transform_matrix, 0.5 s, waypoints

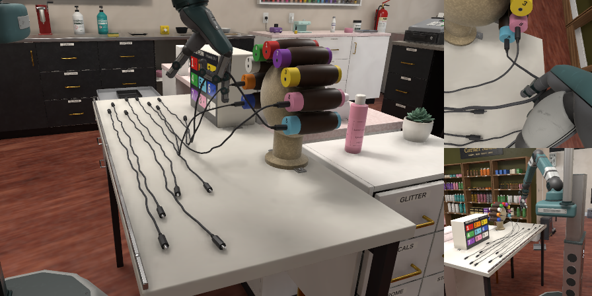R 469 -365 227, -30 18 -94, 75 -57 -35, 70, tips 15 -11 123, 15 105 124, 6 44 75. Camera 254 -1036 370, 34 87 -36, 93 -36 2
matrix: 0.595 0.747 -0.296 0.469 0.803 -0.568 0.180 -0.365 -0.034 -0.345 -0.938 0.227; gripper: 0.070; thumb: 0.015 -0.011 0.123; index: 0.015 0.105 0.124; middle: 0.006 0.044 0.075

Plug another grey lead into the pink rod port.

matrix: 0.595 0.750 -0.288 0.471 0.803 -0.571 0.173 -0.365 -0.035 -0.334 -0.942 0.235; thumb: 0.015 -0.011 0.124; index: 0.015 0.107 0.122; middle: 0.006 0.044 0.074
